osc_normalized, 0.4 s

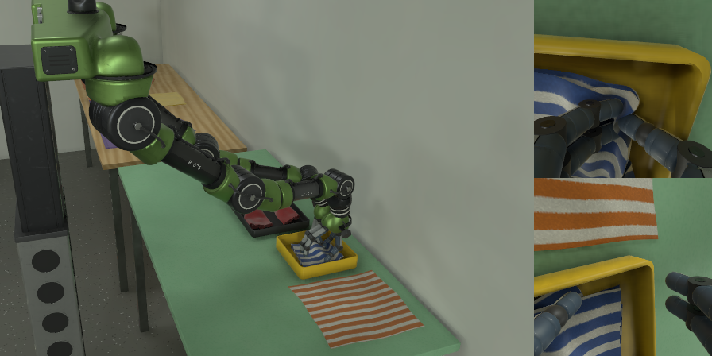R 638 -65 72, -50 -2 -86, -86 -3 50, 74, tips 0 -46 146, 12 45 147, -12 45 147. L 728 54 26, -3 -13 -99, 100 1 -4, 0, tips 0 5 143, 12 -9 145, -12 -7 146. Base. Camera -41 -1378 1014, 33 84 -43, 94 -35 3

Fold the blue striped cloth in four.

[-0.003, 0.007, -0.048, 0.000, 0.000, 0.000, -0.18, 0.000, 0.000, 0.000, 0.000, 0.000, 0.000, 0.000, 0.000, 0.000, 0.000, 0.000, 0.000, 0.000, 0.000, 0.000, 1.00, 0.000, 0.000, 0.000, 0.000, 0.000, 0.000, 0.000, 0.000, 0.000, 0.000, 0.000, 0.000]
